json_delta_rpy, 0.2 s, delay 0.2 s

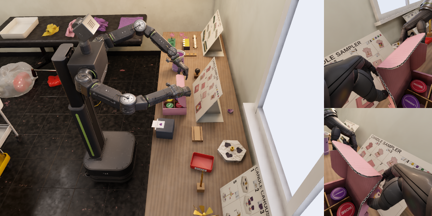R 668 -60 195, -5 42 -91, 84 51 19, 25, tips 12 13 104, 13 64 105, 5 37 63, -8 33 55, -18 33 50. L 661 109 198, 0 -42 -91, -89 41 -19, 24, tips 11 -14 104, 12 -64 106, 5 -37 63, -8 -33 55, -18 -33 50. Base. Camera 642 -1323 1316, -7 71 -70, 100 6 -4

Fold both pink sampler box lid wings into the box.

{"right": {"position": {"x": -1.4, "y": 2.6, "z": 0.6}, "rotation": {"roll": 0.0, "pitch": -0.3, "yaw": 0.0}, "grip": 0.28, "middle": {"middle_x": 0.0, "middle_y": -1.1, "middle_z": 0.0}}, "left": {"position": {"x": -1.3, "y": -2.8, "z": -0.7}, "rotation": {"roll": -0.1, "pitch": -0.4, "yaw": 0.0}, "thumb": {"thumb_x": 1.2, "thumb_y": -0.4, "thumb_z": -0.1}}}
